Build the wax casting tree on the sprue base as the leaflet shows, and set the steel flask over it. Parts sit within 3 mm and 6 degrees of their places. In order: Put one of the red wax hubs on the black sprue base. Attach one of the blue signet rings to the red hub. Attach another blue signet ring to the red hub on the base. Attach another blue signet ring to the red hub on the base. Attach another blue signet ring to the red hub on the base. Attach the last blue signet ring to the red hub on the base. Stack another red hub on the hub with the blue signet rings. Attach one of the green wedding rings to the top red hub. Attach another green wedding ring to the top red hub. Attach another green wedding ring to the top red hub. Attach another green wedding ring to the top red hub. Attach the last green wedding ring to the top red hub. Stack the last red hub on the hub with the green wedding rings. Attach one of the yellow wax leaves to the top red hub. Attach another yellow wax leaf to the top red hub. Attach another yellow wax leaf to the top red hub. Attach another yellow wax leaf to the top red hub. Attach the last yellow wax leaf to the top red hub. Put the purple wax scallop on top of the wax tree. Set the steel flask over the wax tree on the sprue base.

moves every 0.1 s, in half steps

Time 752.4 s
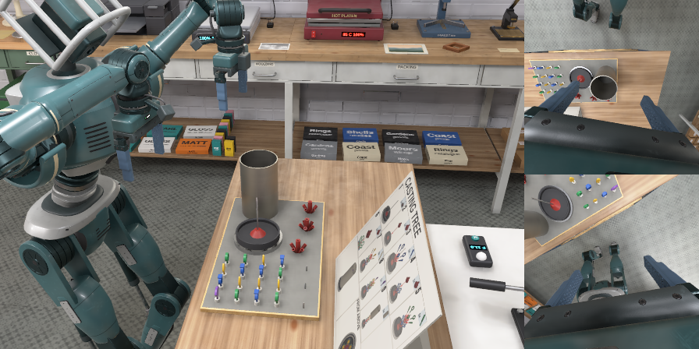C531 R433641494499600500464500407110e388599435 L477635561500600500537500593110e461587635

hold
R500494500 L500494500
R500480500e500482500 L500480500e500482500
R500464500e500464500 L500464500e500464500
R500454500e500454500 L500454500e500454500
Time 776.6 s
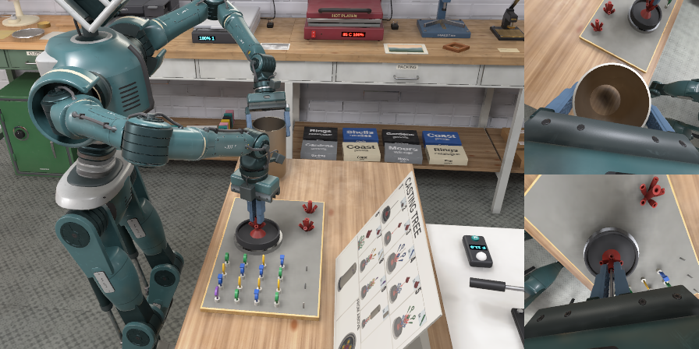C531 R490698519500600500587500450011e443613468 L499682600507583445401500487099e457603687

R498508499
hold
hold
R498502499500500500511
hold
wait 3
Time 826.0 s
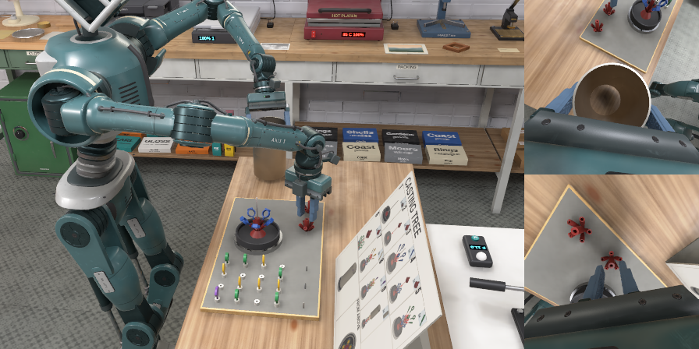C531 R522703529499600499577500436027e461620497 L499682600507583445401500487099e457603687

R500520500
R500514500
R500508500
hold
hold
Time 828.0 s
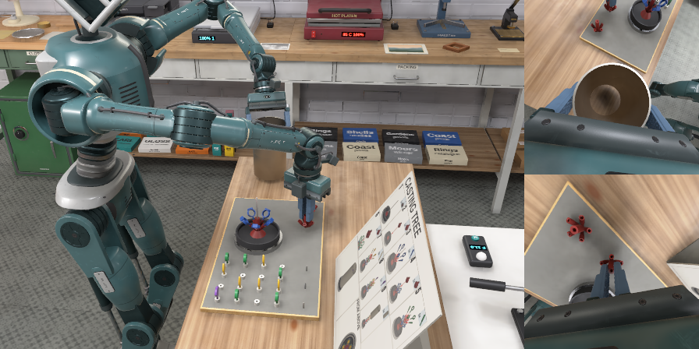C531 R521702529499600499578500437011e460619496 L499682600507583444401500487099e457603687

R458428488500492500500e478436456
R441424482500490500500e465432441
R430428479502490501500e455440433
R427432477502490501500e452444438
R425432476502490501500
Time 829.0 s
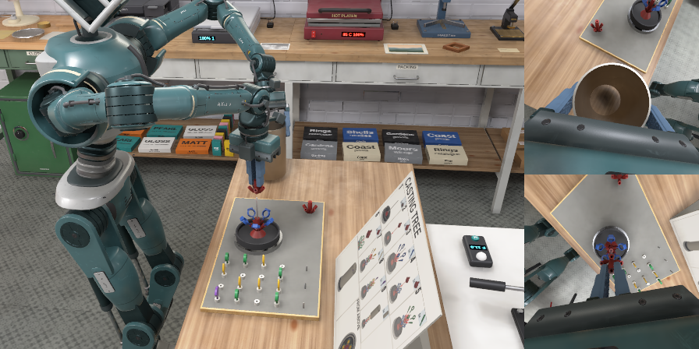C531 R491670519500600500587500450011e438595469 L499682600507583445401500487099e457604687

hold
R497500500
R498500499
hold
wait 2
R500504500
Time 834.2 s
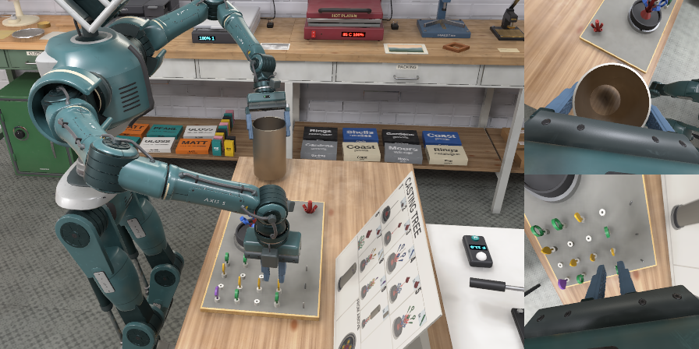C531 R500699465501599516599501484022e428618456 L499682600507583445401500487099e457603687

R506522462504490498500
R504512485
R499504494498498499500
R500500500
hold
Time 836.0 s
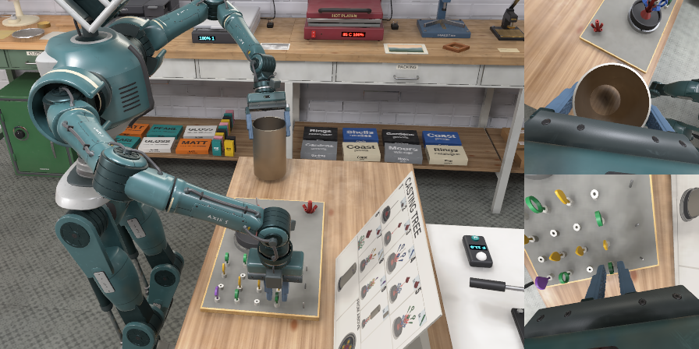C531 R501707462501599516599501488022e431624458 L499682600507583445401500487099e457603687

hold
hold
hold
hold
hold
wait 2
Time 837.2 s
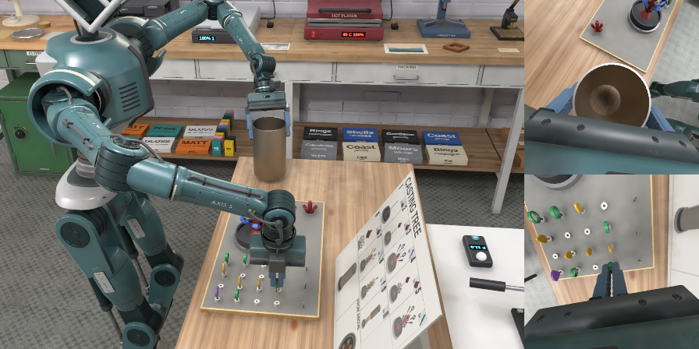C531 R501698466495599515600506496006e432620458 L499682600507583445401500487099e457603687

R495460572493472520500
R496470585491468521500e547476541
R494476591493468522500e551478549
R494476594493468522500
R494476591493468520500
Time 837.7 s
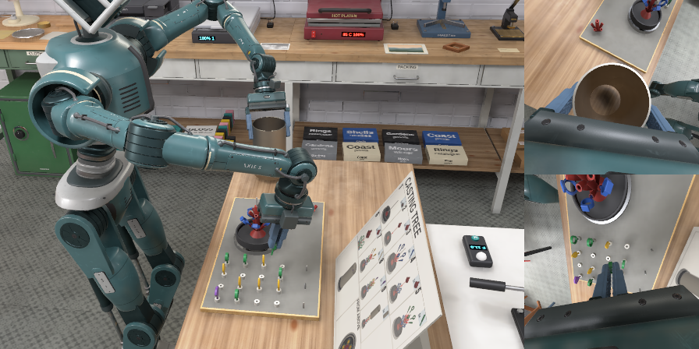C531 R500690489473596503594526524006e444614469 L499682600507583445401500487099e456604687

R495476592493468520500
R495478589493470522500
R496476590493470522500e549496578
R496476590494468521500e544490584
R496474590493468520500
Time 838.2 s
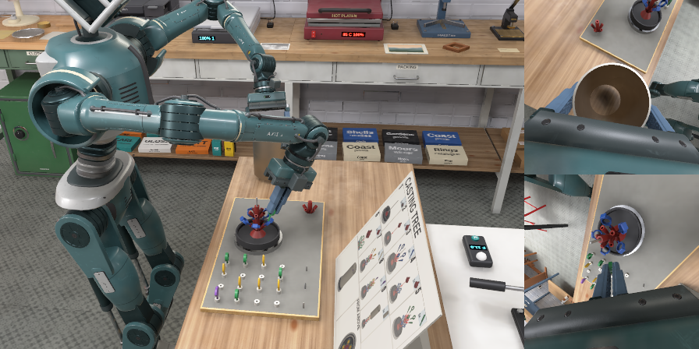C531 R500684513456589486576545547006e457613488 L499682600507583445401500487099e457604687

R495476586493470520500
R493486572493472520500
R490496556494474518500
R491508528496480512500
R492514504497488508500
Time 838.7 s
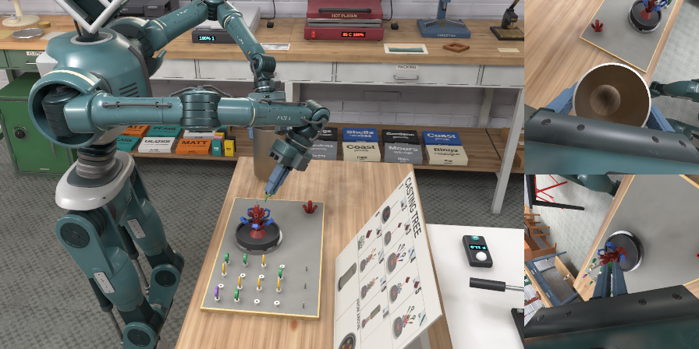C531 R498682527449581471557558559006e463616507 L499682600507583444401500487099e456604687

R494512495499494504500
hold
hold
R498498499
hold
hold
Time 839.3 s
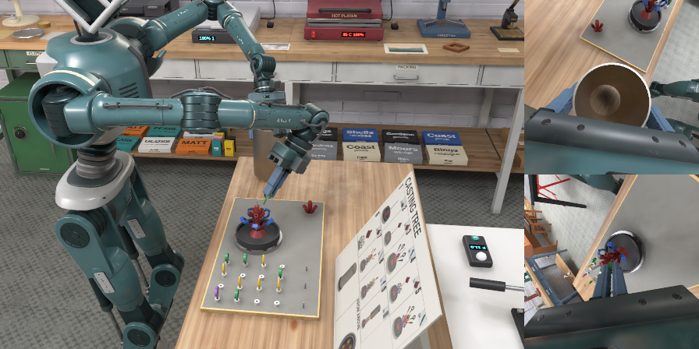C531 R497683527448580470555558560006e463617507 L499682600507583445401500487099e456604687

R500500500
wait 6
R498500499
R497502498
R497504498501500498500
R495506496
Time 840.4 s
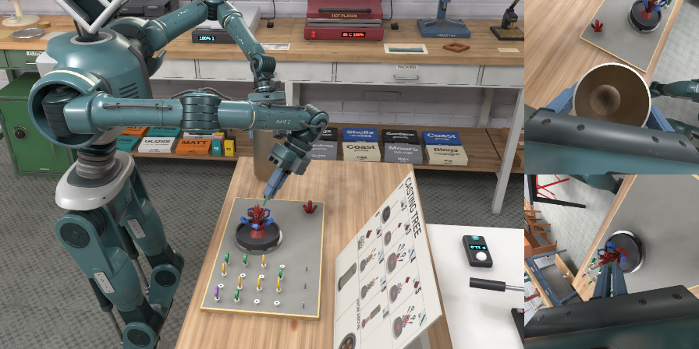C531 R497684526448580470555558560006e463617507 L499682600507583445401500487099e456604687

R495508496
R494508495
R494508495
R495508496496500502500
R497508498495500504500
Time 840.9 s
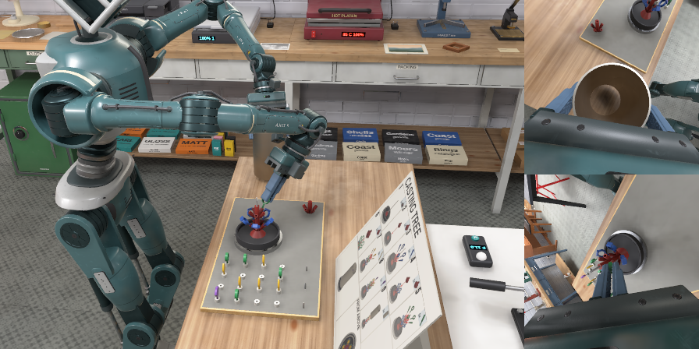C531 R496686525448579469555559559006e463618506 L499682600507583445401500487099e456604687

R497506498495500504500
R497502498498500503500
hold
hold
R500500500500500500515
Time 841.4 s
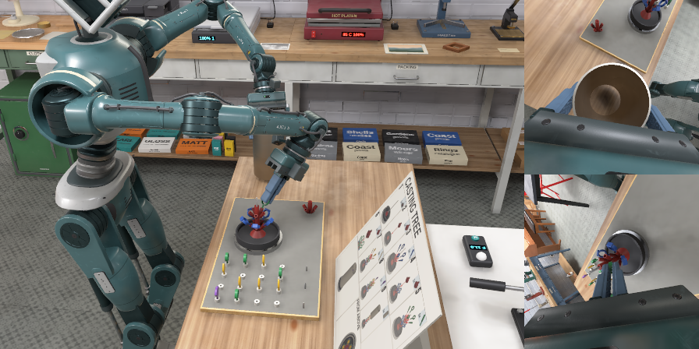C531 R496687525446578468554561558007e463619507 L499682600507583445401500487099e456604687

hold
hold
hold
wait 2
R504492505
R509484504500502497500
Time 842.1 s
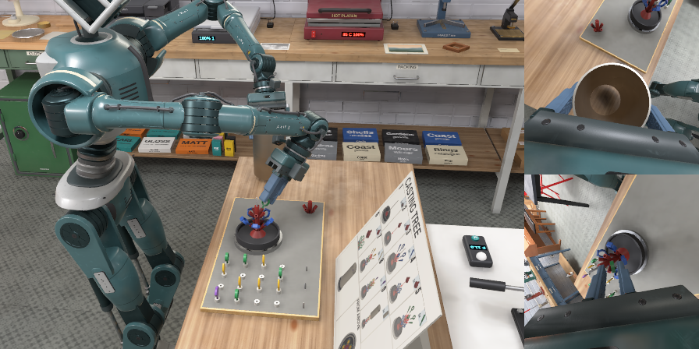C531 R496687525446578468554561558021e463619508 L499682600507583445401500487099e456604687

R516484489502508494500
R518492466506516489500e495484474
R514504443508524483500
R503512430507528480500
R489518426509530479500
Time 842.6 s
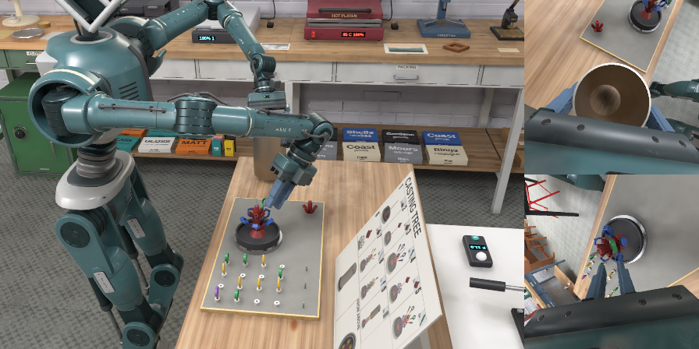C531 R500686515451585480569552550021e461616497 L499682600507583444401500487099e457603687

R475518428509530479500
R469518429509530479500e442482398
R467518427509530479500
R467518427510530480500
R469518426510532480500
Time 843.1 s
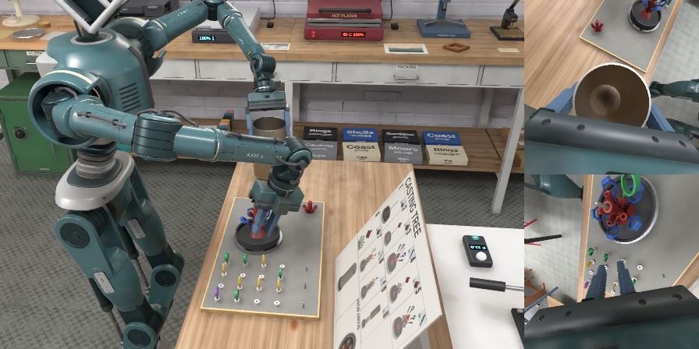C531 R493691498464593497587535534021e445613470 L499682600507583445401500487099e456604687

R469518426509530479500
R469518426509530479500e418504433
R471516425509530479500e418502443
R471516425509530479500
R469518426509530482500
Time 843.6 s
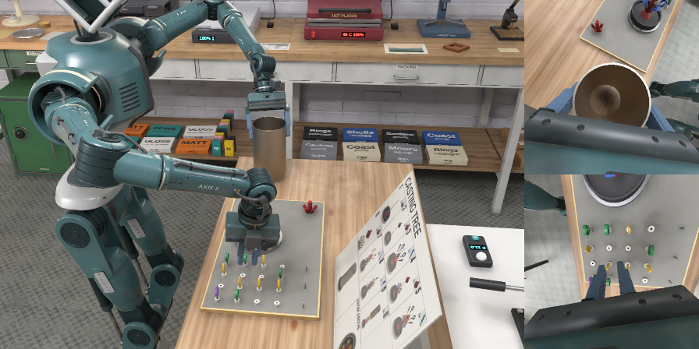C531 R485695478484598512599515509021e423615453 L499682600507583444401500487099e456604687

R471518430509530482500
R479520449507524485500
R487518470504516488500
R495510486502508494500
hold
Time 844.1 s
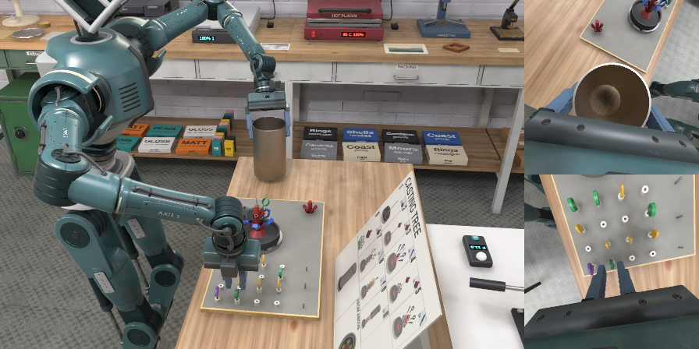C531 R479700464502598520599501488021e408619447 L499682600507583445401500487099e456604687

R500500500
hold
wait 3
R500504500
R499510502
R497516500
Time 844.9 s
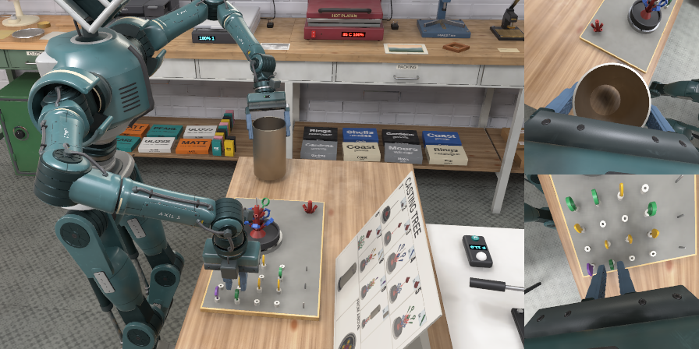C531 R479702464501598520599501488021e409619447 L499682600507583445401500487099e457604687

R497518500
R498518499
R498516499
R498512499
R500508500
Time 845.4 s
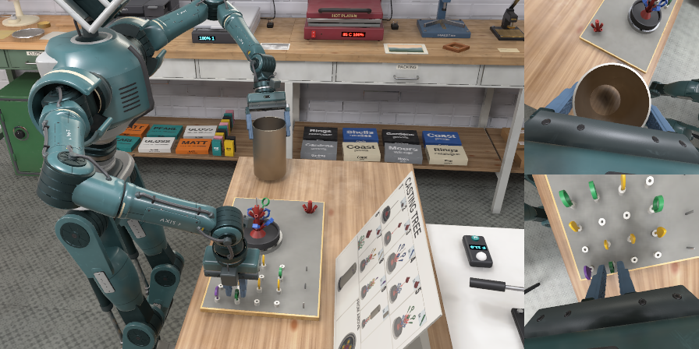C531 R479706464501598520599501488021e410620447 L499682600507583445401500487099e457604687

hold
hold
R497500500500500500480
hold
hold
R500500500
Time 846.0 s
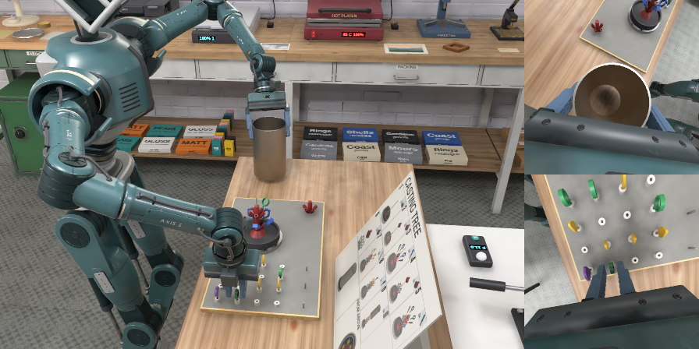C531 R479707464501598520599501488021e410621448 L499682600507583445401500487099e457604687

hold
hold
hold
hold
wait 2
R500490500
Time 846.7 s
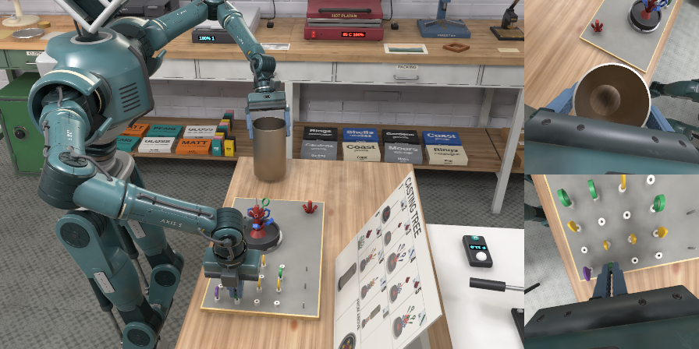C531 R479707464501598520599501488006e410621448 L499682600507583445401500487099e457604687

R499478502500502500500
R498458509496508495500e476482495
R500440520493516490500
R502436540491524486500
R505444556491530483500
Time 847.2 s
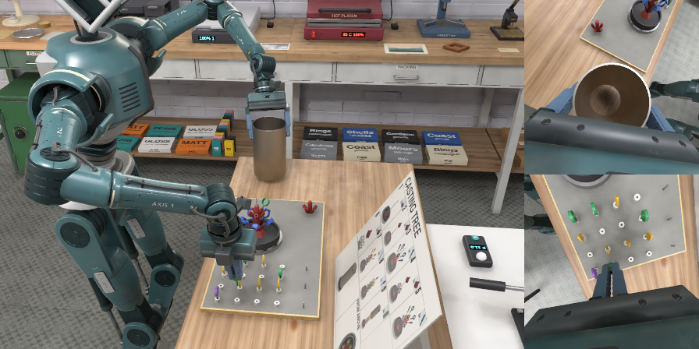C531 R479695469510598515597494477006e404617446 L499682600507583444401500487099e457604687

R506458575489532482500
R506474588489532482500
R507482596489532482500e537482511
R507482596489532482500
R508480594488532483500
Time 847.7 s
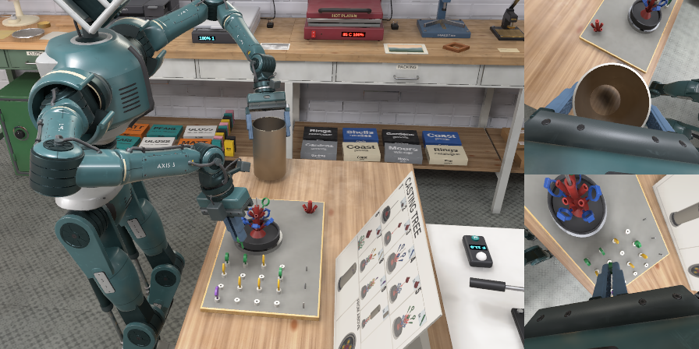C531 R482688492529596497584474453006e409613448 L499682600507583445401500487099e456604687

R507482593488532483500
R507482593489532482500
R506484595489532482500
R506482595489532482500e614480584
R505484589489532482500e609482601
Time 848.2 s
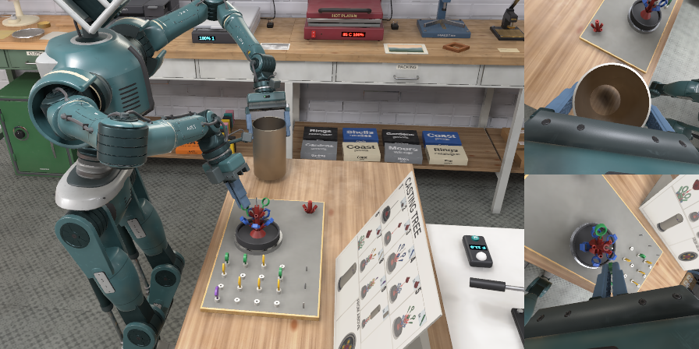C531 R484683517541588476562454436006e437608463 L499682600507583445401500487099e456604687

R507490573489530484500
R506500555491528486500
R505508526494520488500
R505514504496512492500
R502512494
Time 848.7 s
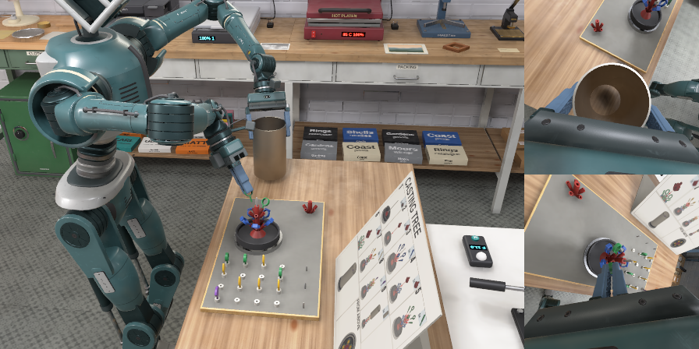C531 R486683528544580460541442429006e452609481 L499682600507583445401500487099e457604687

R501504496498502499500
hold
hold
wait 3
R498502499
hold
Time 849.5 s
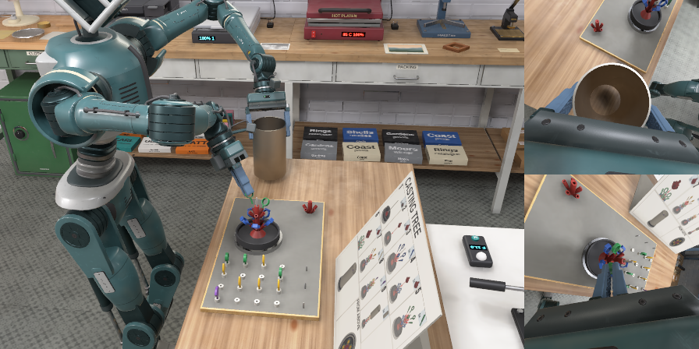C531 R486684528545580459540442429006e453610481 L499682600507583444401500487099e457604687

R500504497
R501506496502498501500
R502508494
R502508494
R502508494498500499500
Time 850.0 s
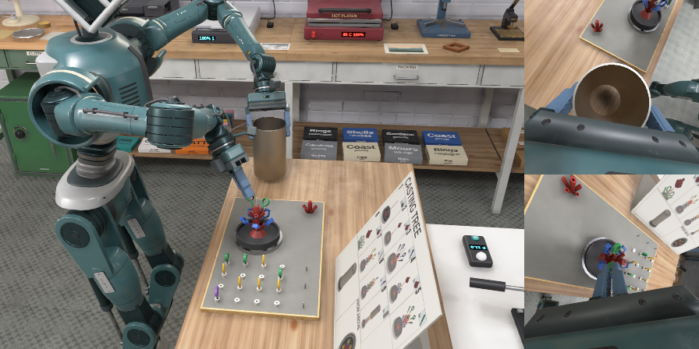C531 R487685527544580460541442429006e452611480 L499682600507583445401500487099e457604687

R501508496497500498500
R501508496495500496500
R501506498495500496500
R500502500497500498500
R498500499
